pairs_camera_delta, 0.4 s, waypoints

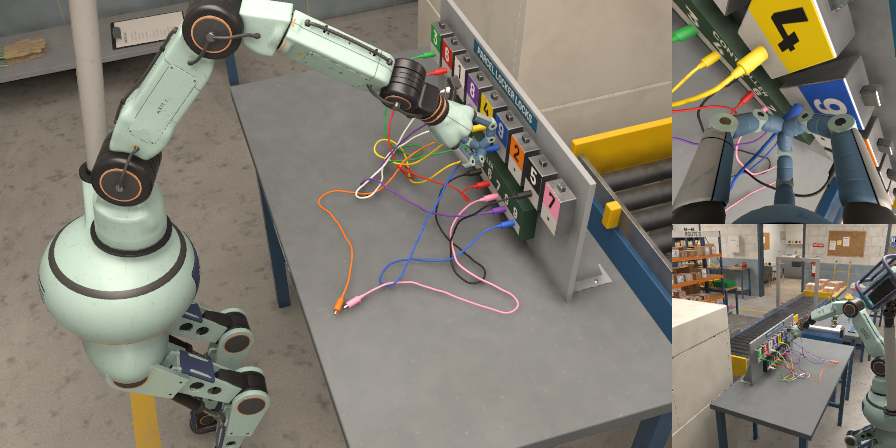R 292 -148 1637, 69 40 60, 52 30 -80, 0, tips 0 -9 133, 5 3 130, -8 6 134. Base. Camera 2088, -6 -72 -70

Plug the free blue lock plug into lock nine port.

position x=+16 y=-4 z=+3 rotation rx=+0.0 ry=+0.0 rz=+0.1 grip=-1 thumb thumb_x=+0 thumb_y=+13 thumb_z=-9 index index_x=-12 index_y=-7 index_z=-10 middle middle_x=+17 middle_y=-12 middle_z=-15 | base forward=+1 left=+0 turn_left=+0.0
